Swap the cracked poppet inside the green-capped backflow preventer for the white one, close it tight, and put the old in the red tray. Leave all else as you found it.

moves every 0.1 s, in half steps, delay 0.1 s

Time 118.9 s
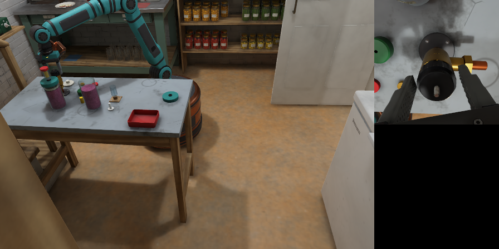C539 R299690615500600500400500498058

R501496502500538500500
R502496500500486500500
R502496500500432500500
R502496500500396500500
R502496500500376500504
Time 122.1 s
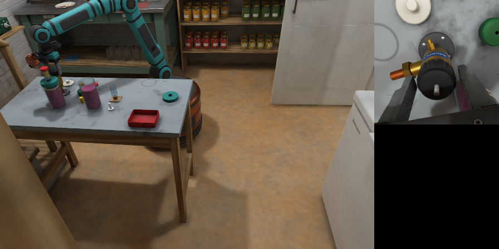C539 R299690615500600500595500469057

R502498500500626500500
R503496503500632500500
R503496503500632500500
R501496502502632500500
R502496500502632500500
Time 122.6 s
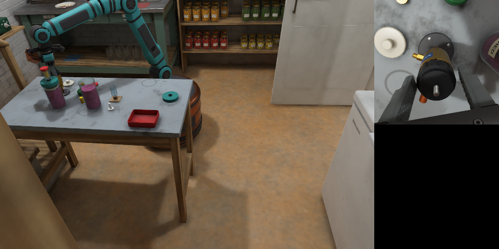C539 R299690615501600500528499404057

R502498500502632500500
R502498500500634500500
R501496502500634500500
R501496502500632500500
R501496502502632500500
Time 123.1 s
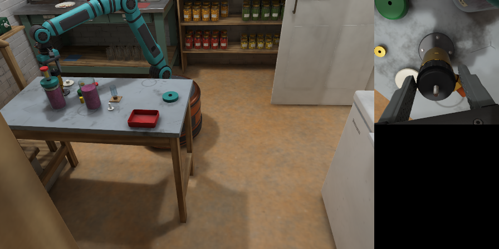C539 R299690615500600500433500426057

R504498501502632500500
R502498500500632500500
R501496502500624500500
R501496502500604500500
R503496503500568500482
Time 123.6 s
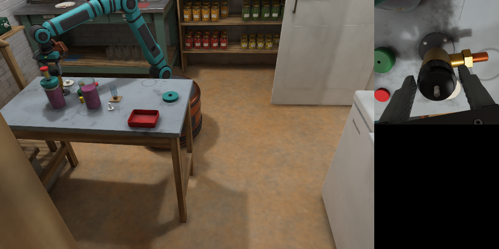C539 R299690615500600500401500516057

R504498501500512500500
R501496502500458500500
R501496502500410500500
R501496502500384500500
R502496500500370500500
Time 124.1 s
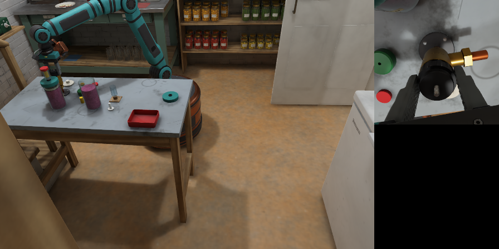C539 R299690615500600500400500502047

R502496500500368500504
R502496500500368500500
R502496500500368500500
R502496500500368500500
R502496500500366500500
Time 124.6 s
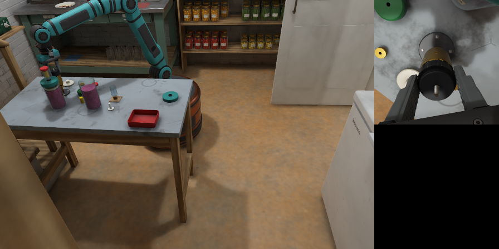C539 R299690615500600500446500416047

R502496500500366500500
R502496500500366500500
R502496500500368500500
R502496500500368500500
R502496500500368500500
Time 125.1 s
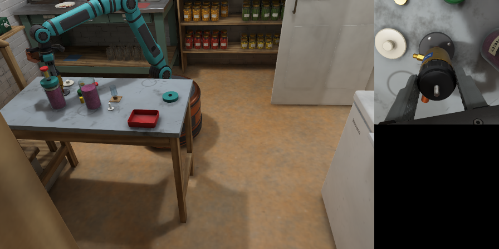C539 R299689615500600500544500410047

R502496500500368500500
R502496500500380500500
R502496500500402500500
R502496500500450500500
R502496500500504500511
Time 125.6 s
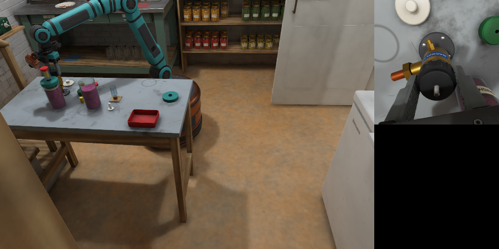C539 R299689615500600500597500478047

R502496500500558500500
R502496500500598500500
R502498500500622500500
R501498502500630500500
R501496502500632500500
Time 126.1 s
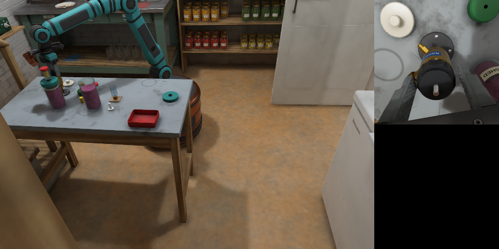C539 R299689615500600500570500429058

R503496503500634500500
R504496501500634500500
R502498500502632500500
R502498500502632500500
R501498502502632500500
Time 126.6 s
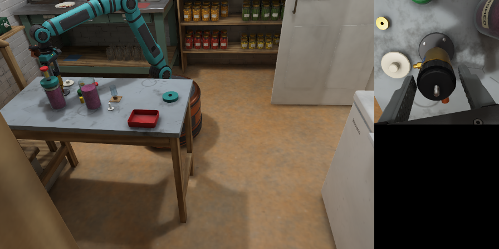C539 R299689615500600500476500403058

R501496502500632500500
R501496502500632500500
R502496500500632500500
R502496500500634500500
R502496500500630500500
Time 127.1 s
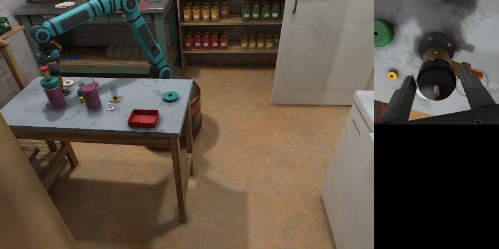C539 R299689615500600500405500470058

R501496502500612500500
R503498503500586500482
R503498503500534500500
R502496500500480500500
R502496500500428500500
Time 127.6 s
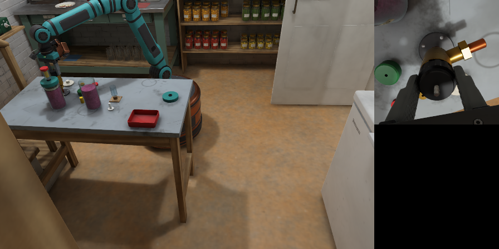C539 R299689615500600500406500533046

R502496500500392500500
R502496500500374500500
R502496500500368500500
R502496500500366500500
R502496500500366500500
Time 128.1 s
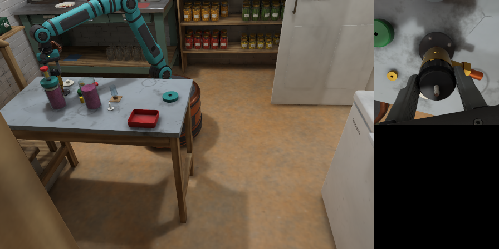C539 R299689615500600500412500452046

R502496500500366500500
R502496500500366500500
R502496500500366500500
R502496500500366500500
R502496500500366500500
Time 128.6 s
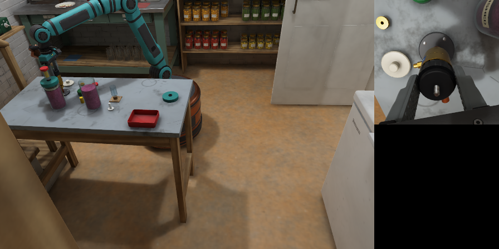C539 R299689615500600500496500400046

R502496500500366500500
R502496500500366500500
R502496500500366500500
R502496500500374500500
R502496500500394500500
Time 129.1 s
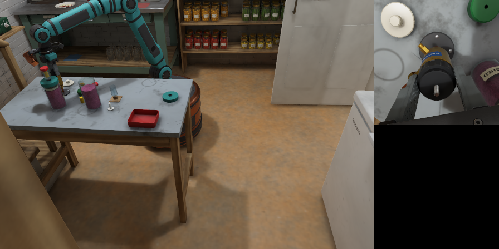C539 R299689615500600500583500444046

R502496500500420500500
R502496500500454500500
hold
R502496500500494500500
hold
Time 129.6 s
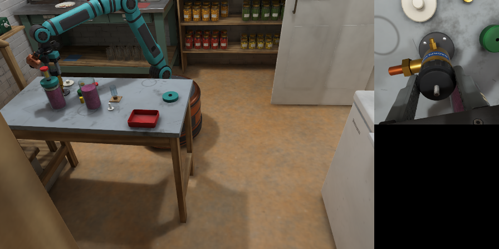C539 R299689615500600500599500486046

hold
R502496500500524500512
R502496500500550500500
R502496500500586500500
R503498503500610500500
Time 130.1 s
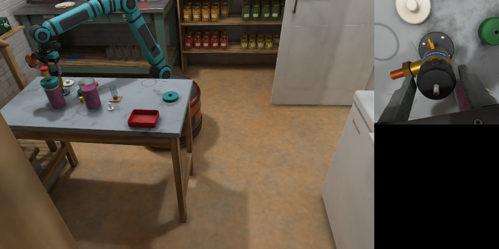C539 R299689615500600500595500469058

R503498503500626500500
R501496502500630500500
R502496500500632500500
R502496500500632500500
R502498500502634500500
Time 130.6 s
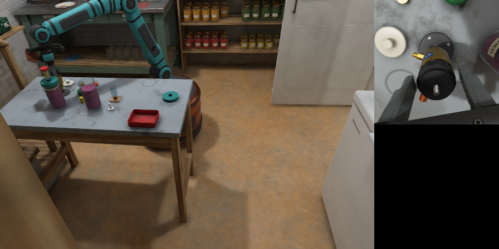C539 R299689615500600500529499404058

R501496502502634500500
R501498502502632500500
R503496503500632500500
R503496503500632500500
R502496500500632500500
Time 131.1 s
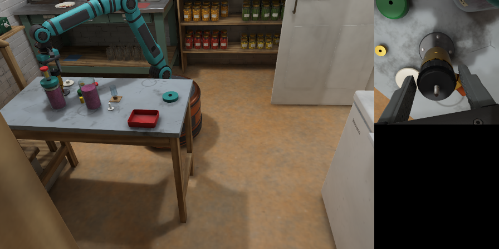C539 R299689615500600500433500426058

R502498500500632500500
R502498500500632500500
R501496502500624500500
R501496502500604500500
R501496502500568500482
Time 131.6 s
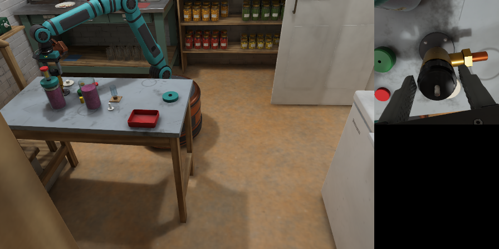C539 R299689615500600500401500516058

R501498502500512500500
R501498502500458500500
R502498500500412500500
R502498500500384500500
R502496500500370500500
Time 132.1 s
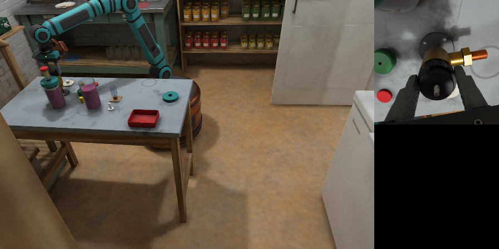C539 R299689615500600500400500502047

R502496500500368500504
R502496500500368500500
R502496500500368500500
R501496502500366500500
R501496502500366500500
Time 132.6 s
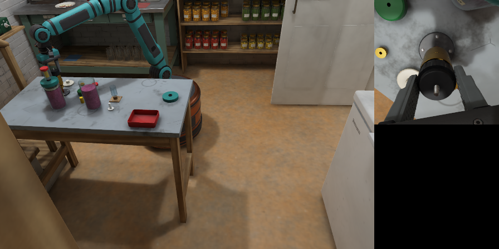C539 R299689615500600500446500416047

R502496500500368500500
R502496500500368500500
R502496500500368500500
R502496500500366500500
R502496500500366500500
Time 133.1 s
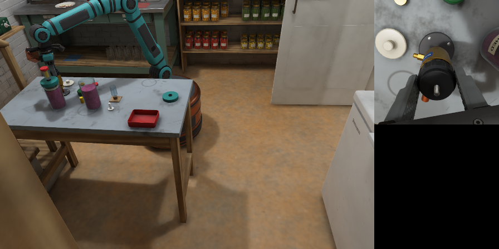C539 R299689615500600500544500410047

R502496500500368500500
R502496500500382500500
R502498500500402500500
R502498500500450500500
R502498500500504500511
